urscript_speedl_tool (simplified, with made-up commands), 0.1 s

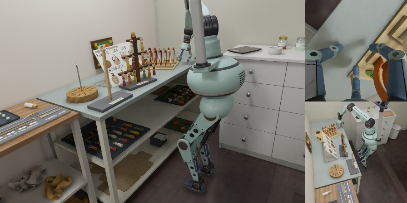R 235 473 1974, -21 98 6, -93 -22 28, 66, tips 0 -41 146, 36 20 147, -36 20 147. Base. Camera 1283, -3 40 92, 100 7 0

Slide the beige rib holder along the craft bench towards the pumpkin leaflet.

speedl(in_tool([-0.007, 0.038, -0.005, 0.00, 0.00, 0.00]), a=5)
rq_move(135)
set_thumb([0.000, 0.000, 0.000])
set_index([0.000, 0.000, 0.000])
set_middle([0.000, 0.000, 0.000])
set_base([0.000, 0.000, 0.00])
